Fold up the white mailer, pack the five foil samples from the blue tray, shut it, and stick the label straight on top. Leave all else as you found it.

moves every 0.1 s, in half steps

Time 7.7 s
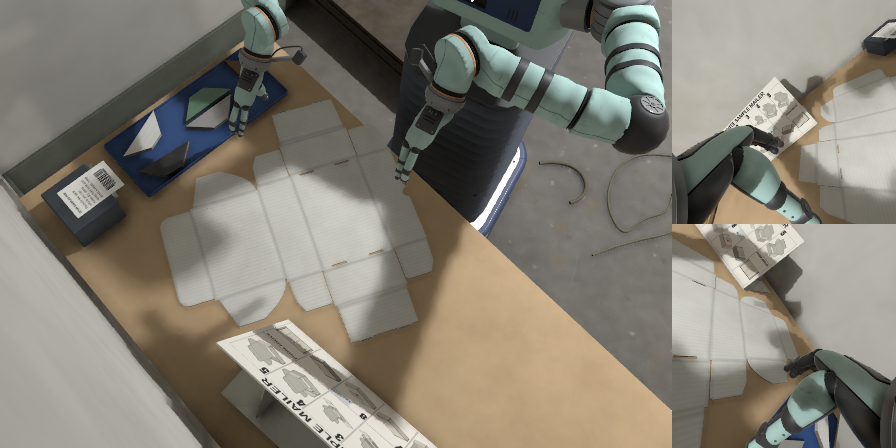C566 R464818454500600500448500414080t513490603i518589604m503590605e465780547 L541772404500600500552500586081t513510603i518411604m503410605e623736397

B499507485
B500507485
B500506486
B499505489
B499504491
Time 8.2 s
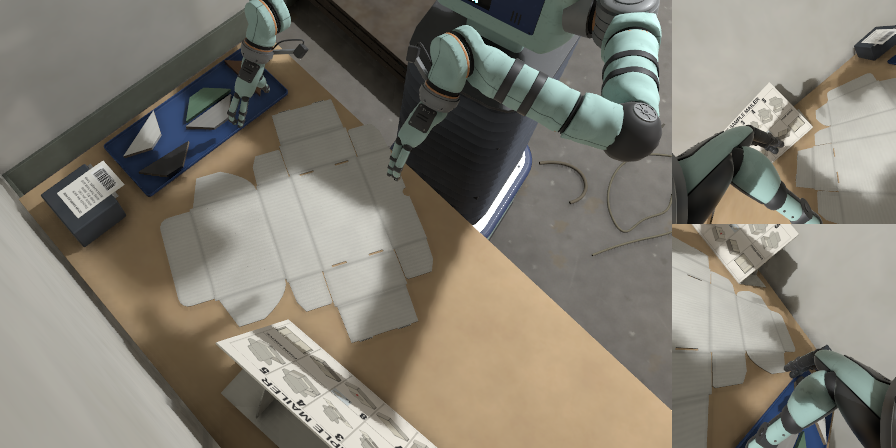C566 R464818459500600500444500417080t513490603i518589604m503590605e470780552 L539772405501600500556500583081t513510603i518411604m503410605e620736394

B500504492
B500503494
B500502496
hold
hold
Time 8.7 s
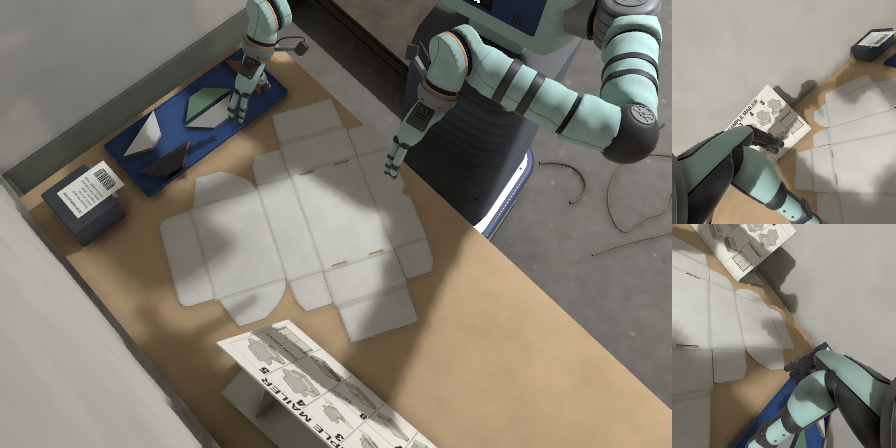C566 R464818460500600500443500418080t513490603i518589604m503590605e472780554 L538772406500600500557500582081t513510603i518411604m503410605e619736393

hold
hold
hold
hold
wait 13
B500501497
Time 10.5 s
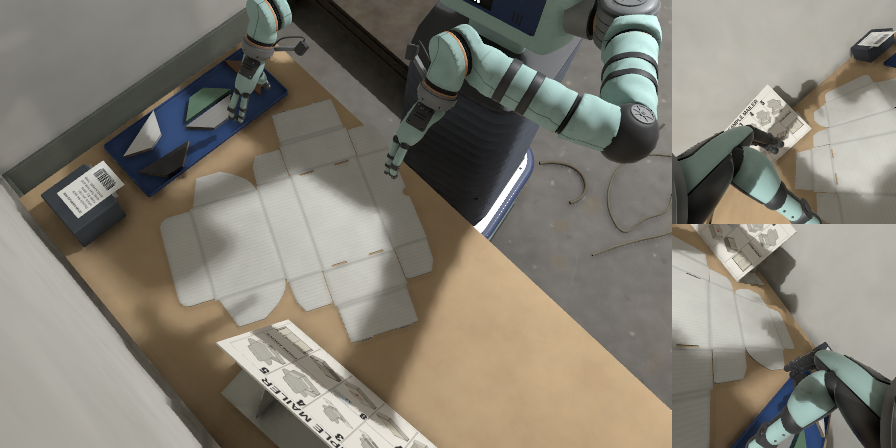C566 R464818460500600500443500418080t513490603i518589604m503590605e472780554 L538772406500600500557500582081t513510603i518411604m503410605e619736393

B501503493
B501505490
B501504490
B501502494
hold
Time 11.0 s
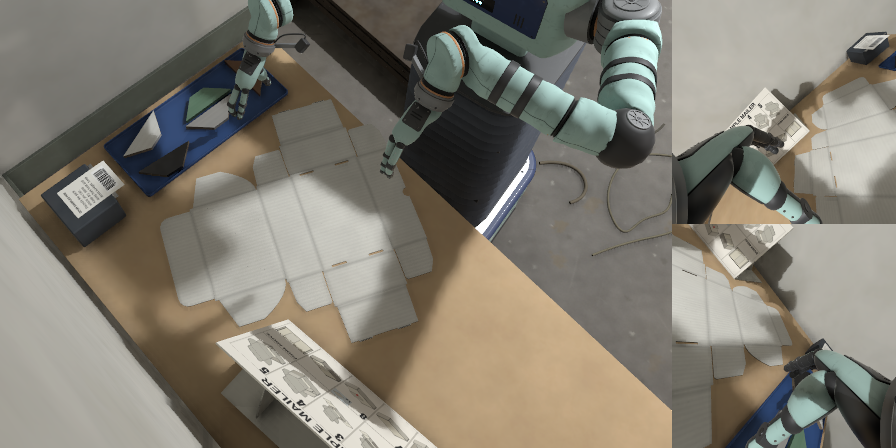C566 R464818463500600500441500420080t513490603i518589604m503590605e475780556 L536772406500600500560500580081t513510603i518411604m503410605e617736391

hold
hold
hold
hold
hold
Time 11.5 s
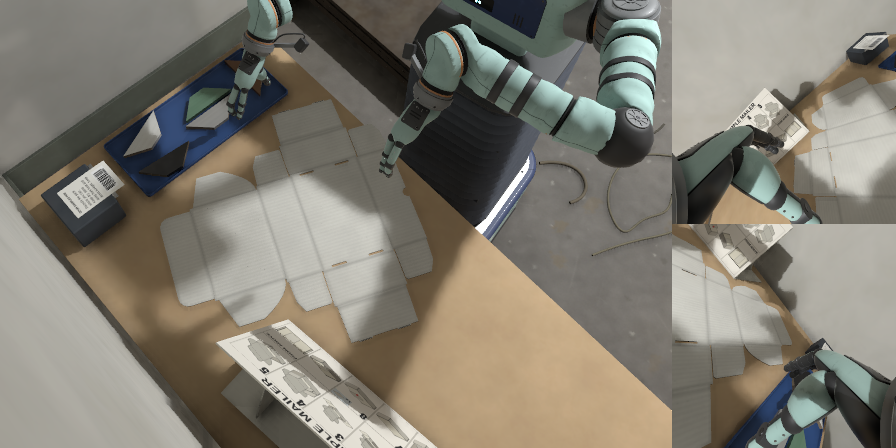C566 R464818463500600500441500420080t513490603i518589604m503590605e475780556 L536772406500600500560500580081t513510603i518411604m503410605e617736391

hold
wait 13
E503500
E517502
E542505
E572509
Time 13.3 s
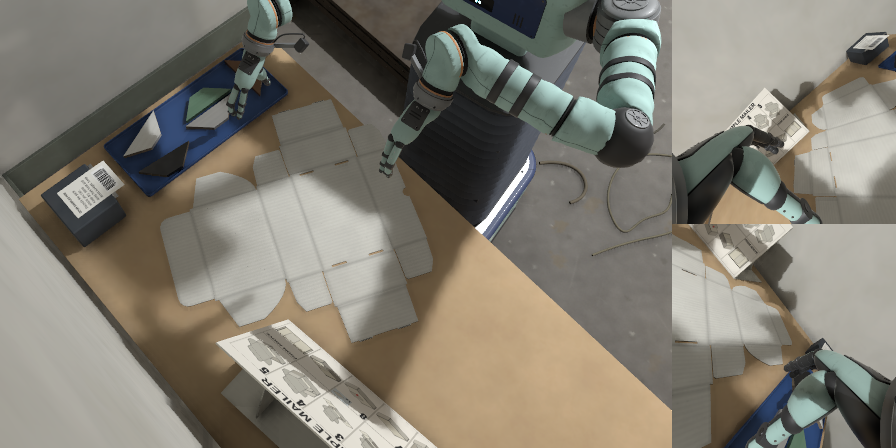C566 R464818463500600500441500420080t513490603i518589604m503590605e475780556 L536772406500600500560500580081t513510603i518411604m503410605e617736391

E602513
E628516
E647519
E658520
E660520
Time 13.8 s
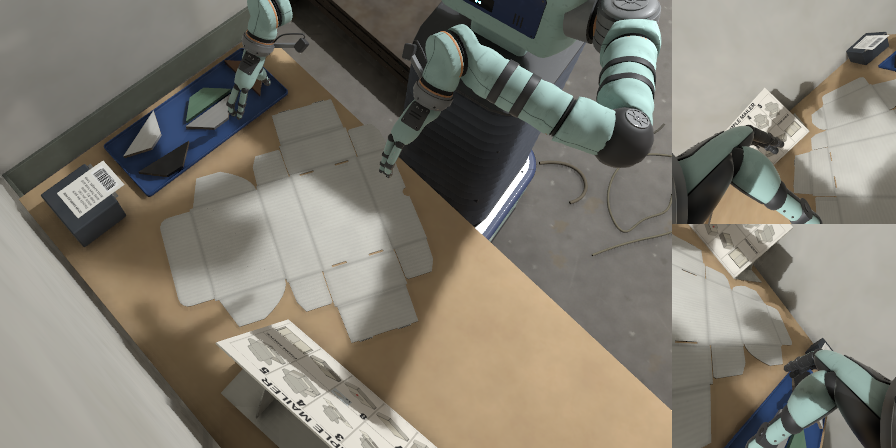C566 R464818463500600500441500420080t513490603i518589604m503590605e475780556 L536772406500600500560500580081t513510603i518411604m503410605e617736391

E655520
E642518
E621515
E594512
E562508
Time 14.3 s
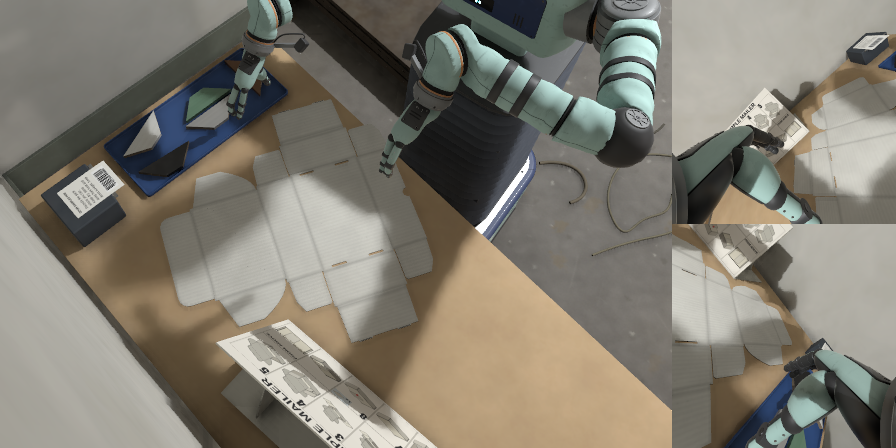C566 R464818463500600500441500420080t513490603i518589604m503590605e475780556 L536772406500600500560500580081t513510603i518411604m503410605e617736391

hold
hold
hold
hold
hold
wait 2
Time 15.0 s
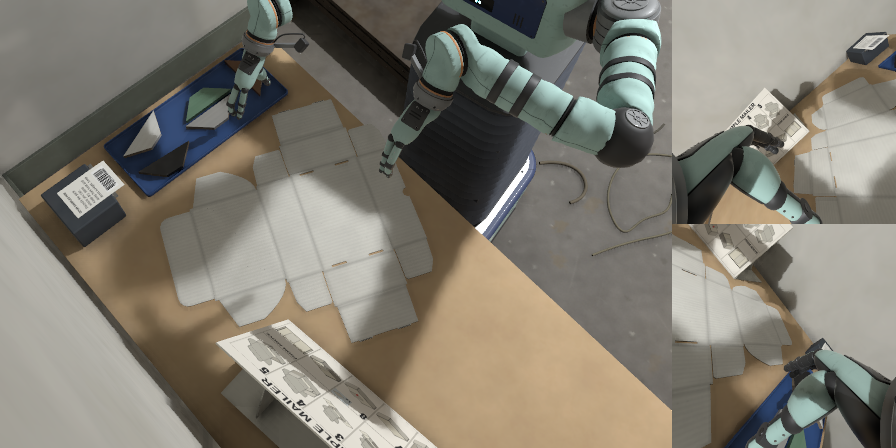C566 R464818463500600500441500420080t513490603i518589604m503590605e475780556 L536772406500600500560500580081t513510603i518411604m503410605e617736391

E494499
E476497
E449494
E418491
E389488
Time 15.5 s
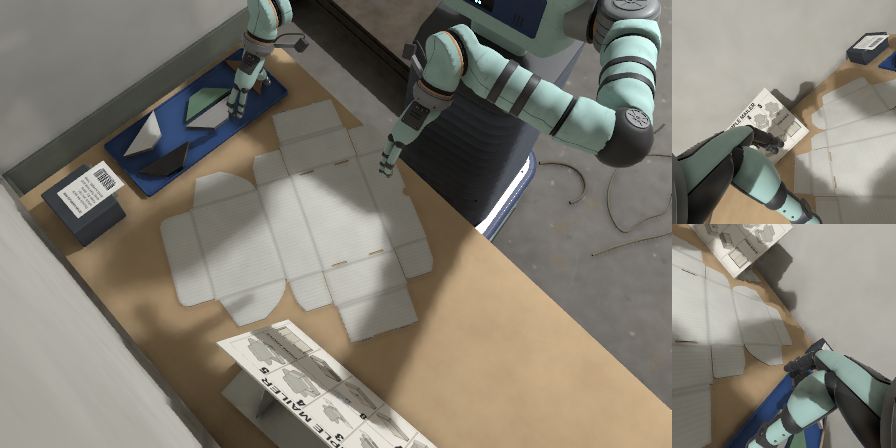C566 R464818463500600500441500420080t513490603i518589604m503590605e475780556 L536772406500600500560500580081t513510603i518411604m503410605e617736391

E366485
E350483
E341483
E342483
E351484
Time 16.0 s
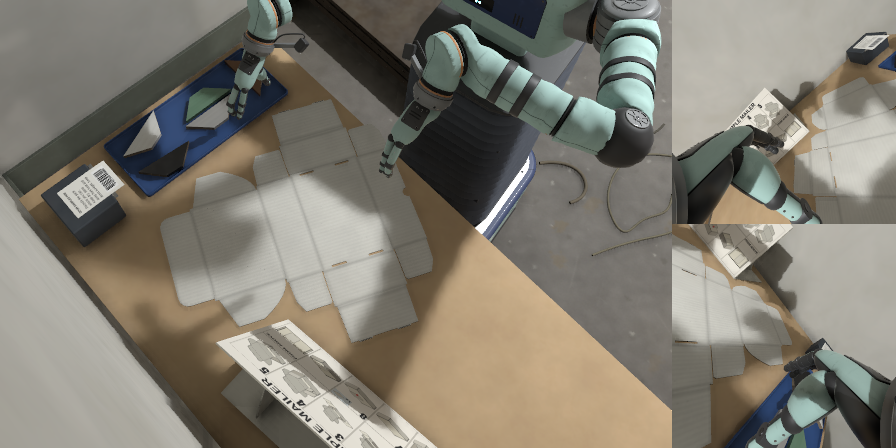C566 R464818463500600500441500420080t513490603i518589604m503590605e475780556 L536772406500600500560500580081t513510603i518411604m503410605e617736391

E368485
E392488
E421491
E454495
hold
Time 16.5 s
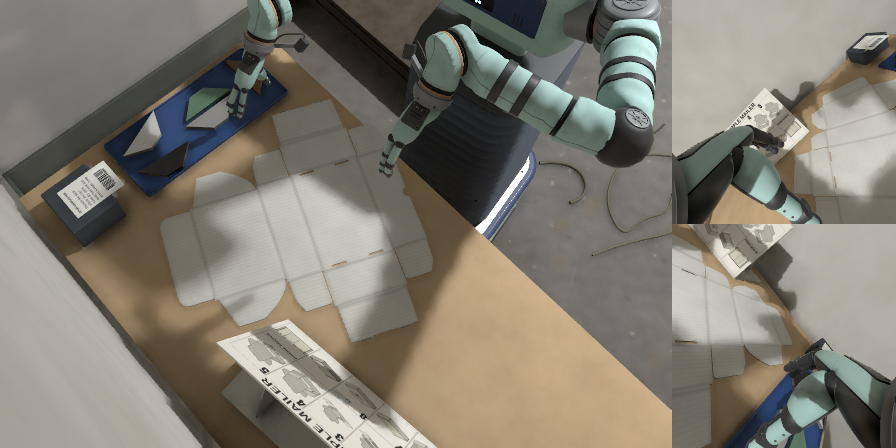C566 R464818463500600500441500420080t513490603i518589604m503590605e475780556 L536772406500600500560500580081t513510603i518411604m503410605e617736391

hold
hold
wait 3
R503494500 L504496502
R503484500e496470498 L504484502e507458512
R504470502e496438501 L504470502e514418522
